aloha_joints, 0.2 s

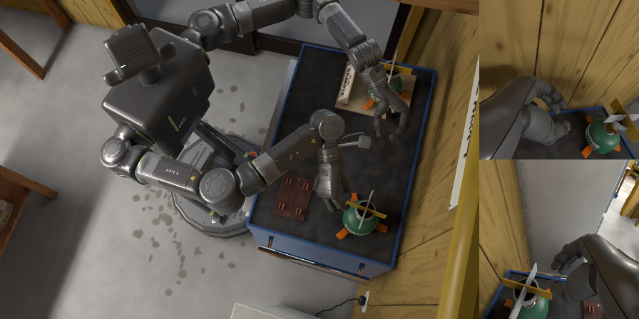R joints 103 -3 -92 61 54 -114 148, 601 -29 233, 52 -4 -85, 6 -100 8, 15, tips 15 32 124, 23 61 125, 6 62 125, -10 41 59, -21 39 54. L joints 82 52 -67 91 78 -48 71, 614 189 231, 19 -74 -64, -97 -25 0, 17, tips 15 -31 124, 24 -63 126, 6 -63 125, -10 -40 66, -21 -39 59. Torso joints 367. Base. Camera 624 -323 1424, -26 21 -94, 86 50 -13
[1.432, 0.912, -1.176, 1.581, 1.367, -0.830, 1.231, 0.18, 0.015, -0.031, 0.124, 0.024, -0.063, 0.126, 0.006, -0.063, 0.125, -0.010, -0.040, 0.066, -0.021, -0.039, 0.059, 1.796, -0.054, -1.600, 1.066, 0.943, -1.996, 2.580, 0.16, 0.015, 0.032, 0.124, 0.023, 0.061, 0.125, 0.006, 0.062, 0.125, -0.010, 0.041, 0.059, -0.021, 0.039, 0.054, 0.367, 0.000, 0.000, 0.000]

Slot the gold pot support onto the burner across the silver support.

[1.432, 0.912, -1.175, 1.579, 1.369, -0.830, 1.228, 0.18, 0.014, -0.031, 0.124, 0.024, -0.063, 0.126, 0.006, -0.062, 0.125, -0.010, -0.040, 0.066, -0.021, -0.040, 0.059, 1.925, 0.045, -1.693, 1.305, 1.156, -2.029, 2.726, 0.17, 0.015, 0.031, 0.124, 0.023, 0.063, 0.125, 0.006, 0.063, 0.125, -0.010, 0.041, 0.064, -0.022, 0.040, 0.056, 0.368, 0.000, 0.000, 0.000]
